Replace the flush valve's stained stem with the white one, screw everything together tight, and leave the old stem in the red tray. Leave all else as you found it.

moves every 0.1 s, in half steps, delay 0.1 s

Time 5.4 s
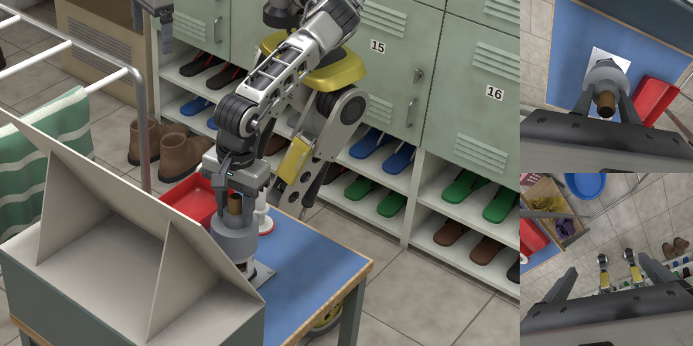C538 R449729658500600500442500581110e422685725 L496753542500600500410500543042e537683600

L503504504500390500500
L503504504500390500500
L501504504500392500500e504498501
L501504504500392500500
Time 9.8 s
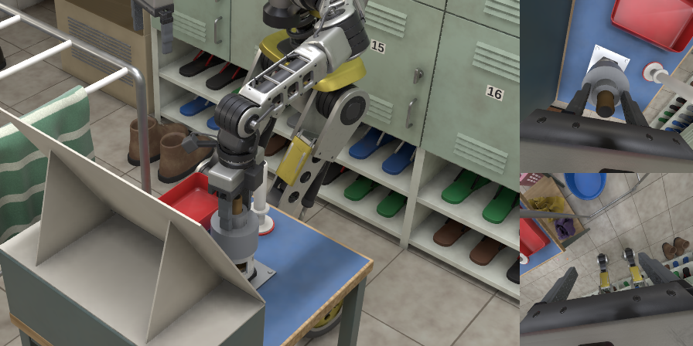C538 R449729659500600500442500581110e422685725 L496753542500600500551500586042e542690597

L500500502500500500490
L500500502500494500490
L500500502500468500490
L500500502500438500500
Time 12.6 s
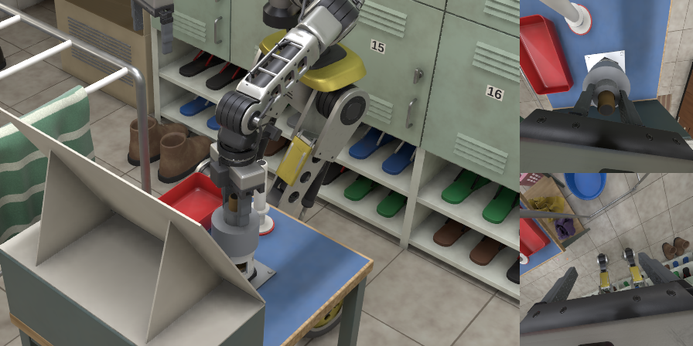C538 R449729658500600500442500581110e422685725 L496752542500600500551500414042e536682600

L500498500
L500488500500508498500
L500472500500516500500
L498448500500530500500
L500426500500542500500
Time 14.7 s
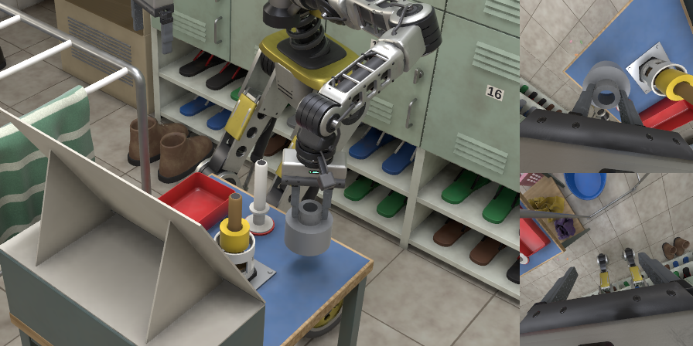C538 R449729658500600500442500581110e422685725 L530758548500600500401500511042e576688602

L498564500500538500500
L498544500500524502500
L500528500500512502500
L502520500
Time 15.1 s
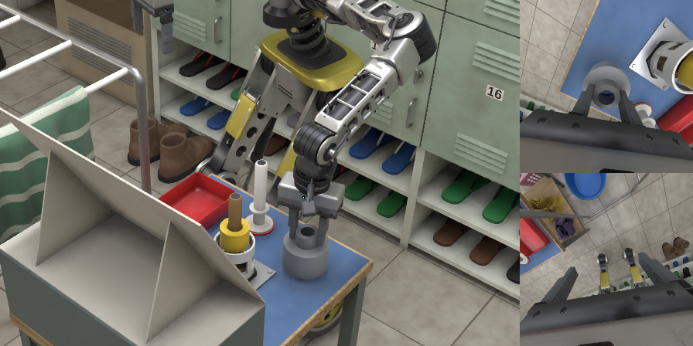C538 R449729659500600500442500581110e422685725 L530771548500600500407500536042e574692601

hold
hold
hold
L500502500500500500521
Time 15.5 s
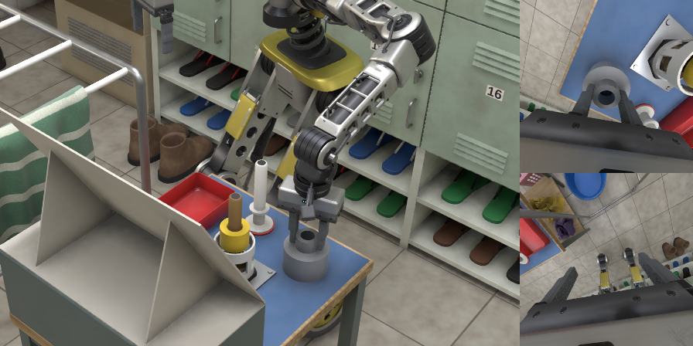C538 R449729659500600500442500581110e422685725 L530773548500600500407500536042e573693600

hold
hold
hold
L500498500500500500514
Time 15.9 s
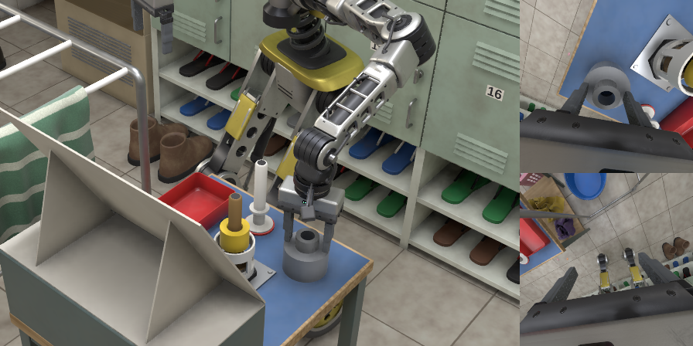C538 R449729659500600500442500581110e422685725 L530773548500600500407500536063e573693600

L500488500
L500474500
L500448500
L500426500
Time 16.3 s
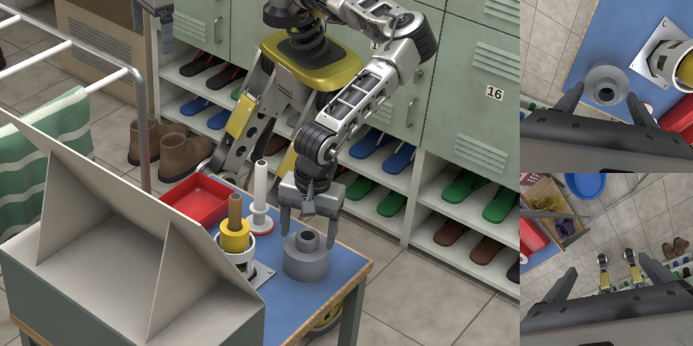C538 R449729658500600500442500581110e422685725 L530769548500600500407500536077e574692601

L498408500
L496402499
L485400496
L469406495
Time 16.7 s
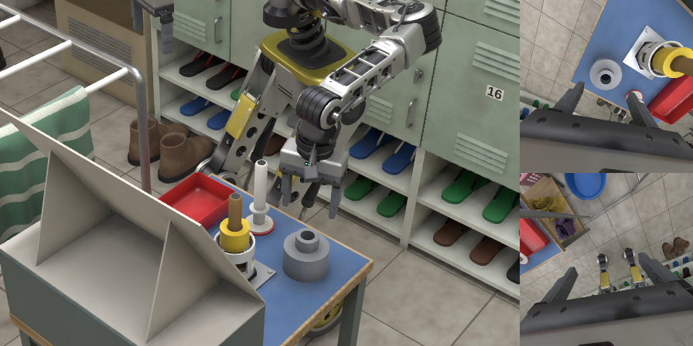C538 R449729659500600500442500581110e422685725 L529749548500600500407500536077e576688602

L444424491
L423446486
L406472481
L400492482
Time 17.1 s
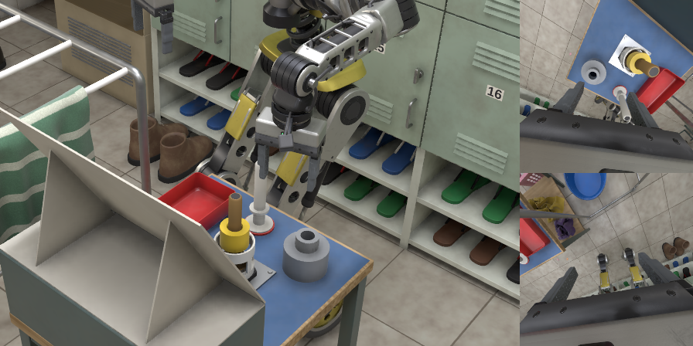C538 R449729659500600500442500581110e422685725 L516734546500600500407500536077e564678602

L406518483
L418538485
L452562490
L481572495
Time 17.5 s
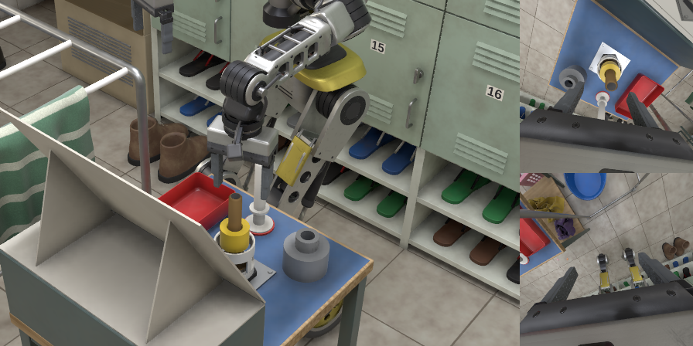C538 R449729659500600500442500581110e422685725 L497739543500600501407500536077e542680600

L500560498
L502538500
L500518500
hold
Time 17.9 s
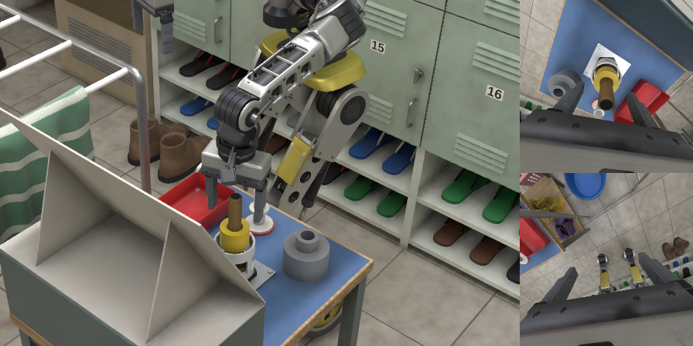C538 R449729659500600500442500581110e422685725 L496750543500600500407500536077e540685599

hold
hold
L502510500
L502524500
L500538498
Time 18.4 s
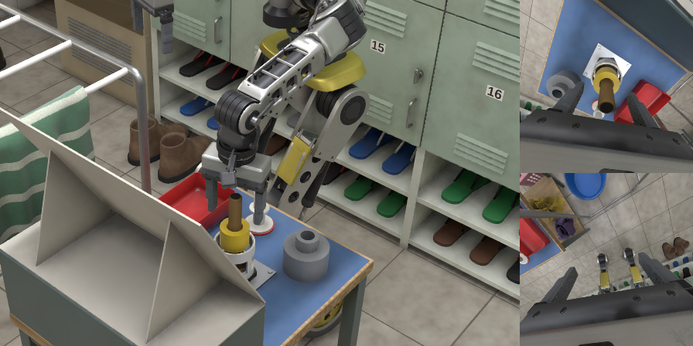C538 R449729659500600500442500581110e422685725 L496752542500600500407500536077e540686598

L500542500
L500534500498500500500
L500522500
hold
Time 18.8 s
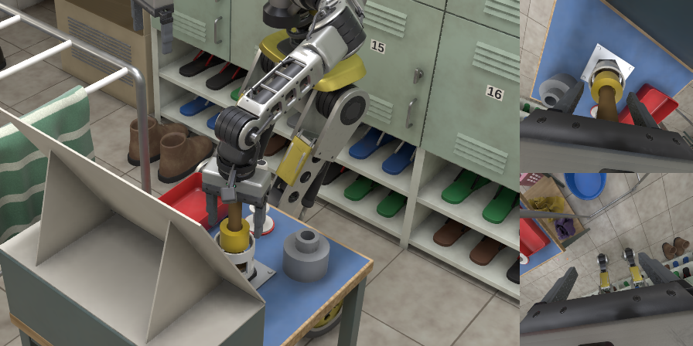C538 R449729658500600500442500581110e422685725 L496760542500600500407500536077e540689598

hold
L500500500500500500471
L500500500
hold
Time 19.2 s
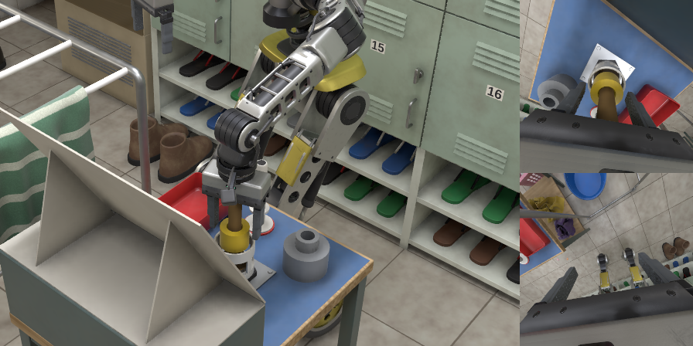C538 R449729659500600500442500581110e422685725 L496761542500600500407500536056e540689598

hold
L500498500
L500486500500500500497
L500468500
L500442500
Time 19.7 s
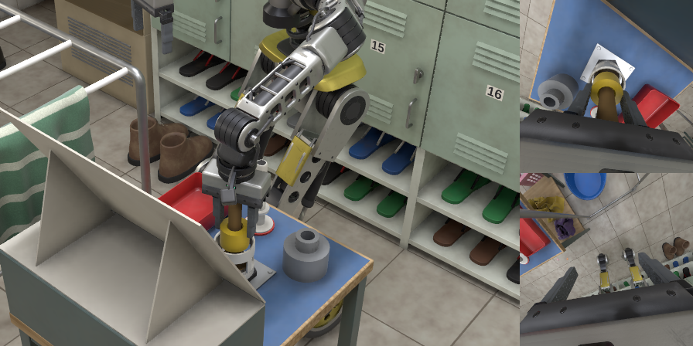C538 R449729658500600500442500581110e422685725 L496760542500600500407500536050e540689598

L500418500
L500400500
L501394504
L508404521e515452518
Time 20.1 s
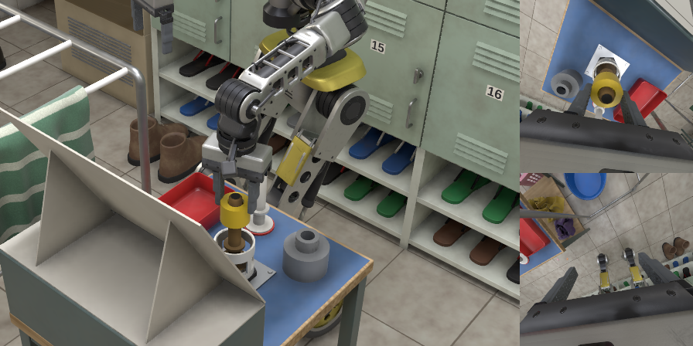C538 R449729659500600500442500581110e422685725 L496743542500600499407500536050e540683599

L515420544e544446519
L525456567e576454518
L528488583e592470517
L532506594e598488516
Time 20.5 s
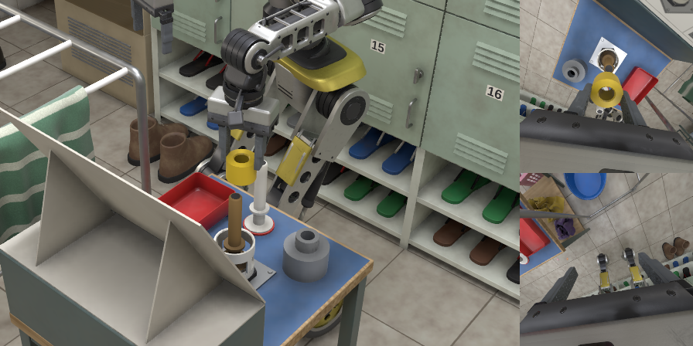C538 R449729659500600500442500581110e422685725 L499727551500600499407500536050e549672603

L533510602e594500517
L530524594e579512513
L525544577e562524506
L516550550e536526500
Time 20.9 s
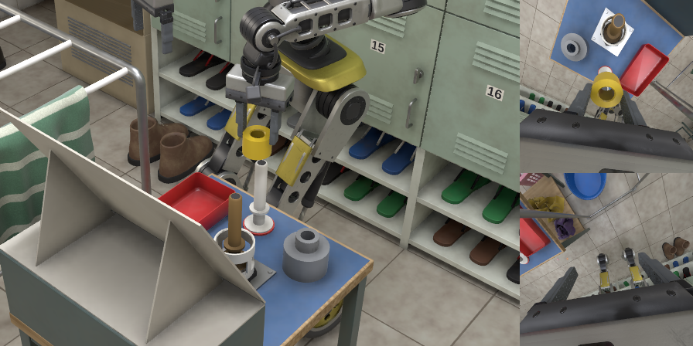C538 R449729659500600500442500581110e422685725 L506729571500600499407500536050e569672606

L506540523e516518497
L501524506e504508497
hold
hold
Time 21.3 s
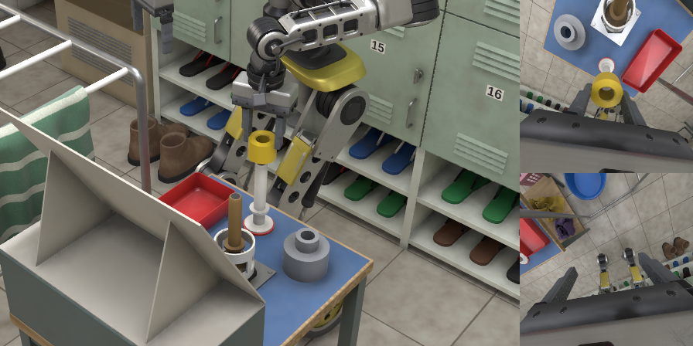C538 R449729659500600500442500581110e422685725 L508737578500600499407500536050e574676606

hold
L499508504502500502500
L499520506
L501530504502500500500
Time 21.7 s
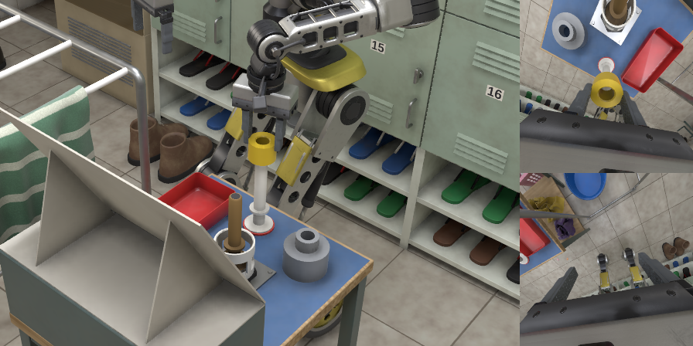C538 R449729659500600500442500581110e422685725 L508739578499600500407499536050e574676606

L500540502
L500558500
L500576500
L500582500
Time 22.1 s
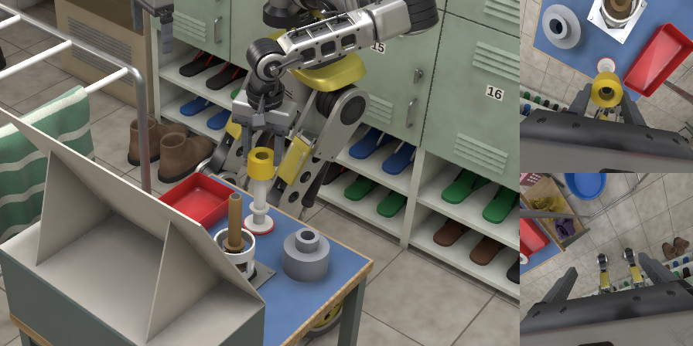C538 R449729659500600500442500581110e422685725 L508749579500600501407500536050e574679605

L500578500
L500560500
L500540500
L500526500
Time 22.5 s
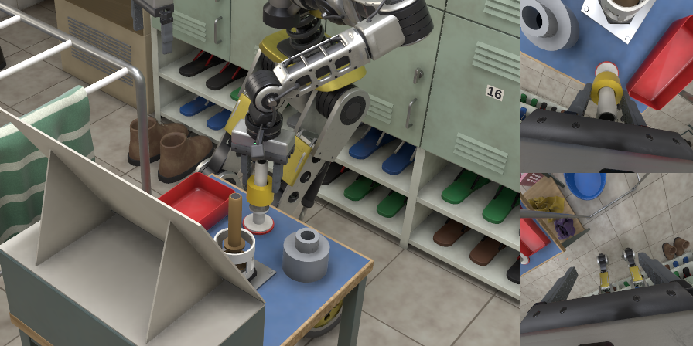C538 R449729658500600500442500581110e422685725 L508764579500600501407500536050e571682602

L500518500
hold
L500502500
hold
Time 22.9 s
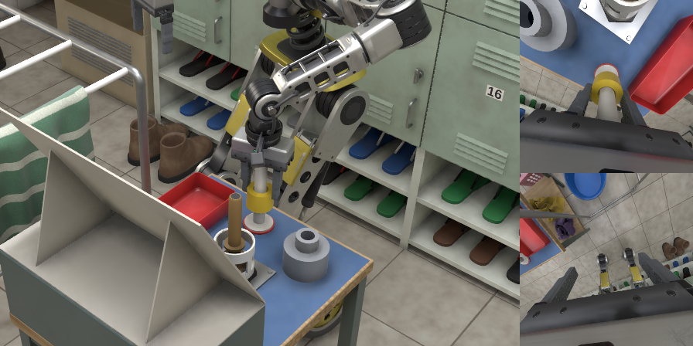C538 R449729659500600500442500581110e422685725 L508767579500600501407500536050e570683602

hold
L498500500500500500521
hold
hold
hold
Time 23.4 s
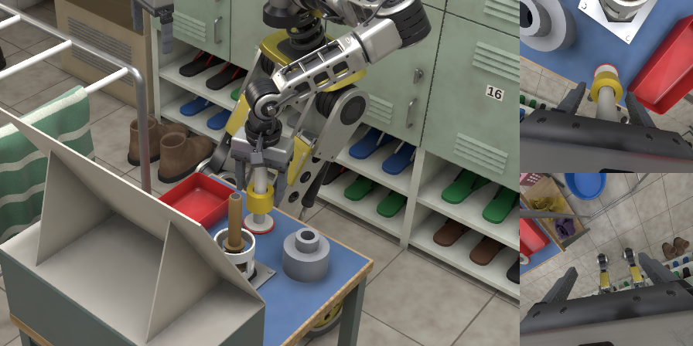C538 R449729659500600500442500581110e422685725 L508767579500600501407500536071e570683602

L502492500
L500480500
L500456500
L500428500
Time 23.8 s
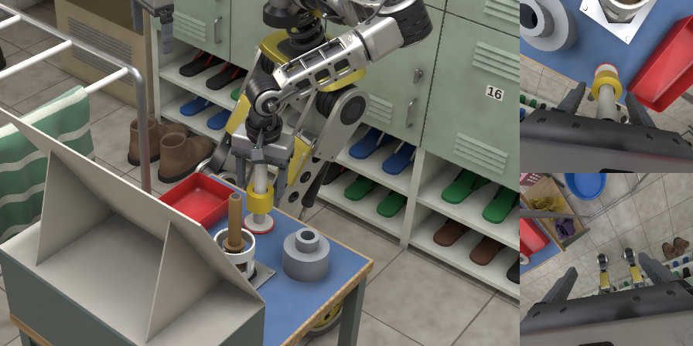C538 R449729658500600500442500581110e422685725 L508766579500600501407499536071e570683602

L500406500
L500396498
L494402479500500500484
L483418448
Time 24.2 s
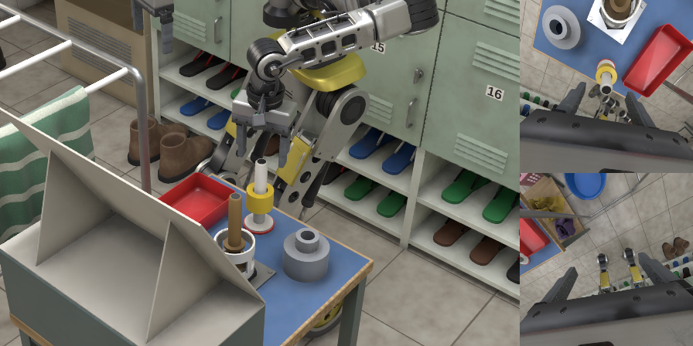C538 R449729659500600500442500581110e422685725 L508744578499600501407499536071e574679605

L475446421
L468476404
L467494398
L467502398
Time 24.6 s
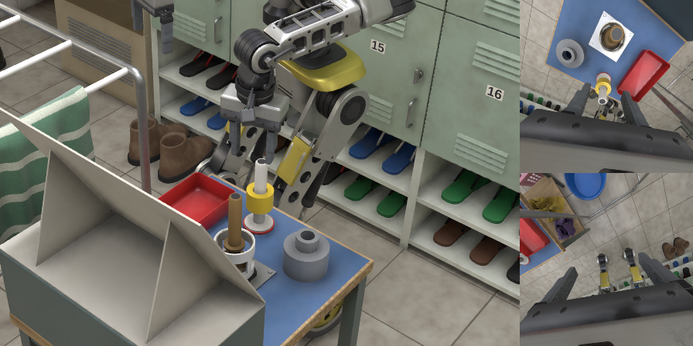C538 R449729659500600500442500581110e422685725 L502734561500600502407499536055e562673604

L471512410496500501500
L478538431
L487560456
L494570479
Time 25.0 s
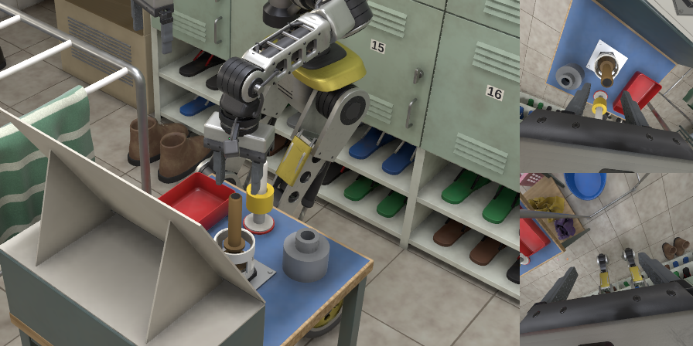C538 R449729659500600500442500581110e422685725 L496739544500600501407499536055e542679601

L499564494
L502548500
L502528500
L502512498
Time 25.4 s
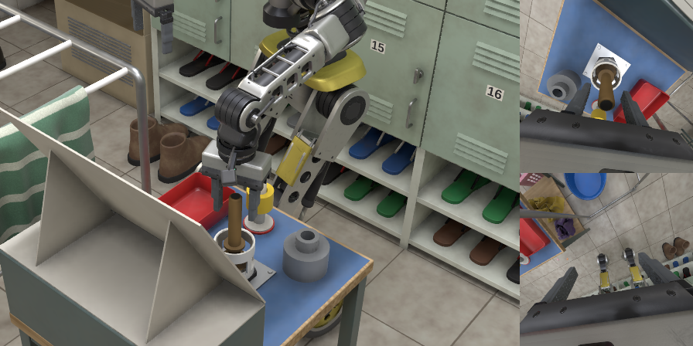C538 R449729659500600500442500581110e422685725 L496751542499600500407499536055e540685599

L500504500
hold
hold
L500500500500500500460
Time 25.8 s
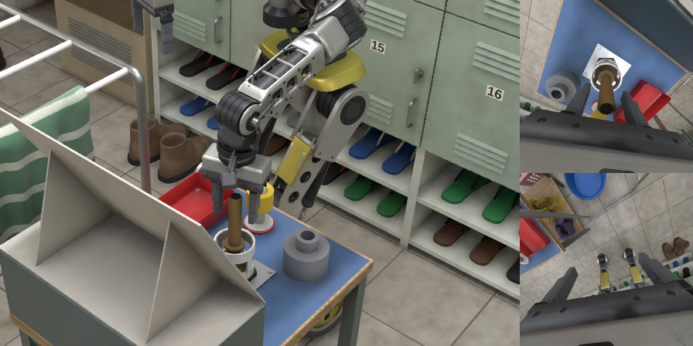C538 R449729659500600500442500581110e422685725 L496752542499600500407499536055e540685599

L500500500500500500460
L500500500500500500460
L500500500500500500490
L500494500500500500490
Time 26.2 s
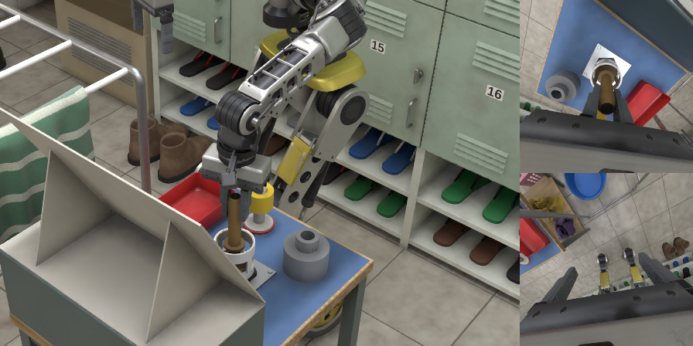C538 R449729659500600500442500581110e422685725 L496752542499600500407499536023e540685599

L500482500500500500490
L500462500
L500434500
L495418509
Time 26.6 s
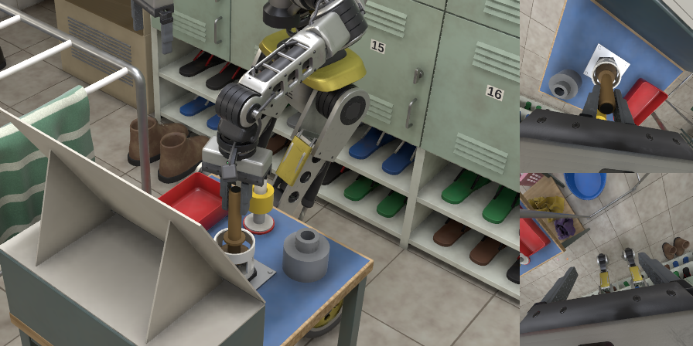C538 R449729658500600500442500581110e422685725 L496746542499600500407499536024e540684599

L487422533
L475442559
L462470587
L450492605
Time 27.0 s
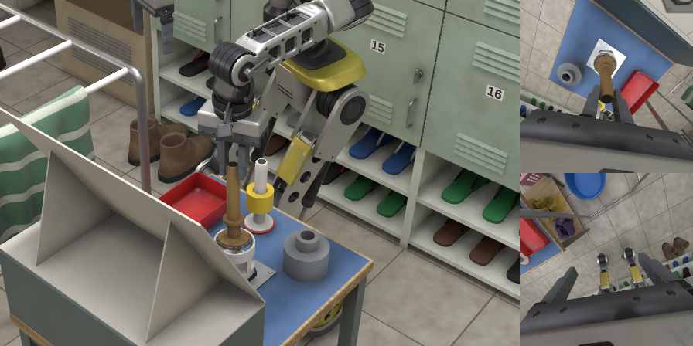C538 R449729658500600500442500581110e422685725 L494732550502600498407503535023e543675602

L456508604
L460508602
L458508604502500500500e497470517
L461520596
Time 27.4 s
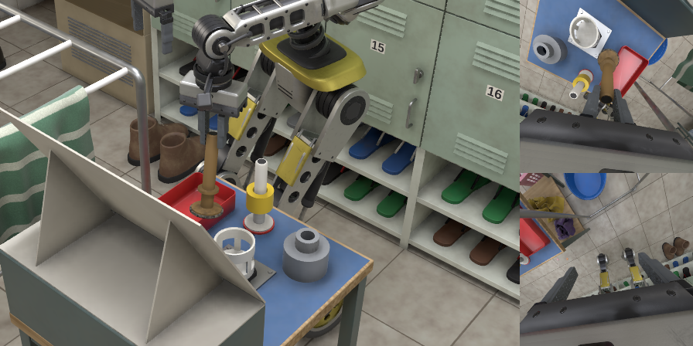C538 R449729658500600500442500581110e422685725 L484733573500600499407500536023e548669605

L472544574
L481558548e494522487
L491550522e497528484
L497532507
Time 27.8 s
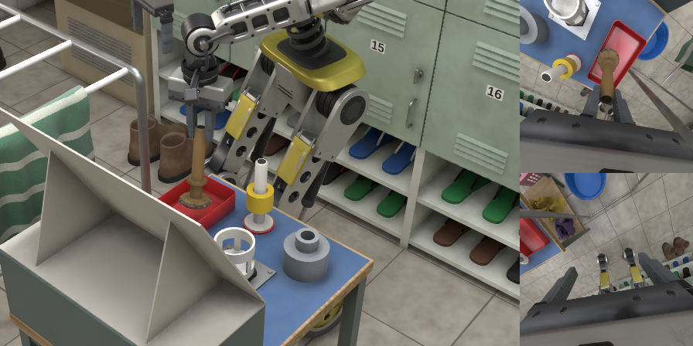C538 R449729659500600500442500581110e422685725 L478742587500600500407500536023e546668606

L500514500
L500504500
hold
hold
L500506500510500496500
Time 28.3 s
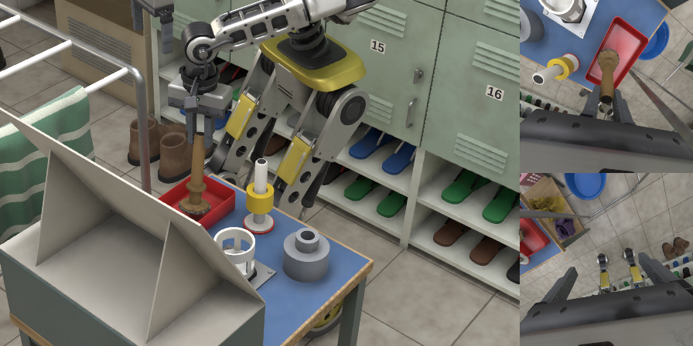C538 R449729658500600500442500581110e422685725 L478745587500600500407500536023e545670605

L498512498519500493500
L495520497525500492500
L496522499525500492500
L498520500519500495500
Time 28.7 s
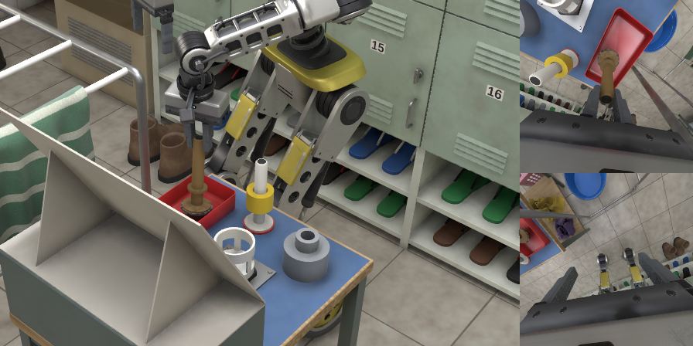C538 R449729658500600500442500581110e422685725 L478747587504599512407499536023e541673603

L500518498510500496500
L500518498
L500514500
L500508500500500500500
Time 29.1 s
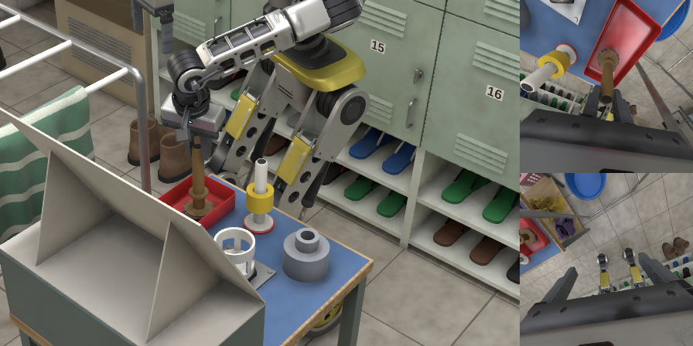C538 R449729658500600500442500581110e422685725 L477751586507597521407499536023e537677602

hold
hold
L500502500500500500531
hold
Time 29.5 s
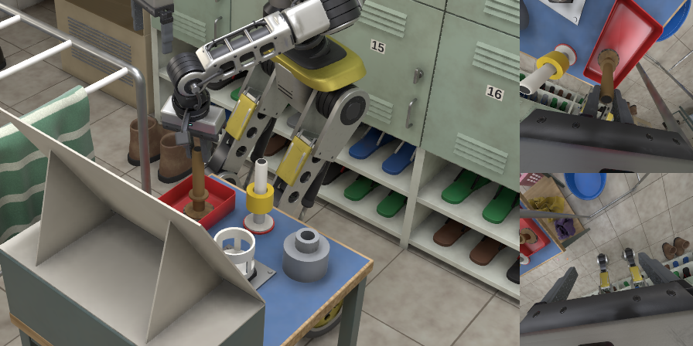C538 R449729659500600500442500581110e422685725 L477752586507597521407499536023e537678602

hold
hold
L500498502500500500516
L503490506
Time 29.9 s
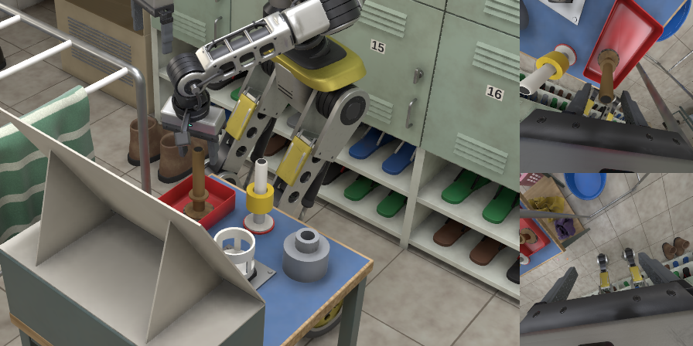C538 R449729659500600500442500581110e422685725 L477753586507597521407499536054e537678602

L506478509
L513460516
L526446520498500500500
L551454502490500504500
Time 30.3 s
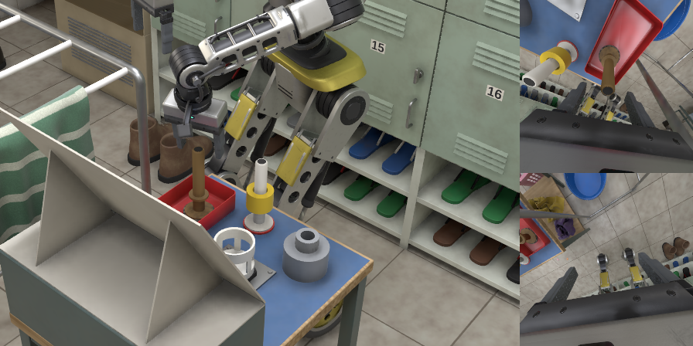C538 R449729658500600500442500581110e422685725 L479748588507597521407499536070e540675602

L575470477485502505500
L589486461483502505500
L588494457481500505500
L579506461483500505500
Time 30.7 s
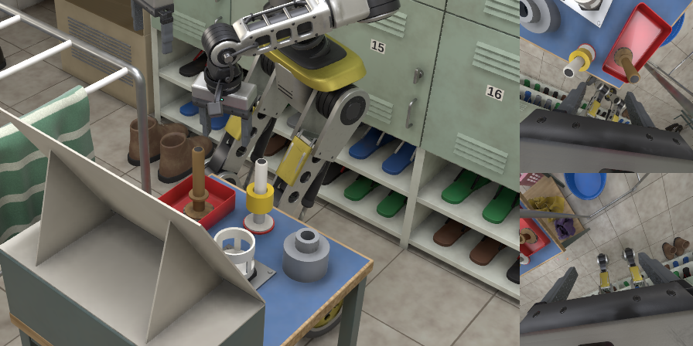C538 R449729658500600500442500581110e422685725 L493740585504599511407499537070e558673603

L566514467485500505500
L541520479
L519522491496500501500
L506514497
